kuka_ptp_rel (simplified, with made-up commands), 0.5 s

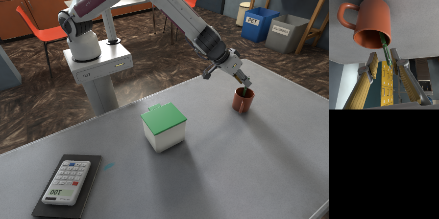R joints -30 57 69 58 32 81, 639 505 868, 22 65 -73, -97 16 -16, 29. Camera 1040 -100 1335, -64 34 -69, 51 86 -5

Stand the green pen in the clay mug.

PTP_REL {A1 2.15, A2 -8.71, A3 6.07, A4 -3.32, A5 3.09, A6 2.59}
